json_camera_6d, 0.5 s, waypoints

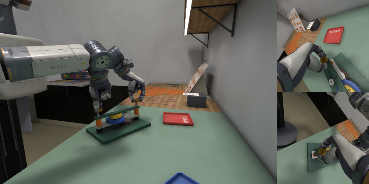R -158 62 598, 0 98 20, -19 -20 96, 22, tips 16 28 124, 24 64 125, 7 67 126, -10 43 56, -22 42 51. L -9 34 728, 1 98 21, -82 12 -56, 23, tips 15 -27 124, 24 -64 125, 6 -66 125, -10 -43 56, -22 -41 51. Base. Camera 1121, 0 -98 -20
{"right": {"position": [-0.158, 0.062, 0.598], "rotation": [-0.982, 0.039, -0.183, -0.187, -0.200, 0.962], "gripper": 0.022, "thumb": [0.016, 0.028, 0.124], "index": [0.024, 0.064, 0.125], "middle": [0.007, 0.067, 0.126], "ring": [-0.010, 0.043, 0.056], "little": [-0.022, 0.042, 0.051]}, "left": {"position": [-0.009, 0.034, 0.728], "rotation": [0.577, 0.164, -0.800, -0.817, 0.124, -0.563], "gripper": 0.023, "thumb": [0.015, -0.027, 0.124], "index": [0.024, -0.064, 0.125], "middle": [0.006, -0.066, 0.125], "ring": [-0.010, -0.043, 0.056], "little": [-0.022, -0.041, 0.051]}, "base": [0.000, 0.000, 0.000]}

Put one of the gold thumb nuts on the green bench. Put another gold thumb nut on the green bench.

{"right": {"position": [-0.115, 0.053, 0.571], "rotation": [-0.938, -0.071, 0.339, 0.346, -0.191, 0.918], "gripper": 0.007, "thumb": [0.015, 0.045, 0.119], "index": [0.022, 0.055, 0.123], "middle": [0.006, 0.057, 0.122], "ring": [-0.010, 0.043, 0.056], "little": [-0.022, 0.042, 0.051]}, "left": {"position": [0.012, 0.030, 0.682], "rotation": [0.046, 0.203, -0.978, -0.999, 0.010, -0.045], "gripper": 0.008, "thumb": [0.016, -0.043, 0.120], "index": [0.023, -0.057, 0.123], "middle": [0.005, -0.058, 0.122], "ring": [-0.010, -0.044, 0.056], "little": [-0.021, -0.041, 0.051]}, "base": [0.000, 0.000, 0.000]}
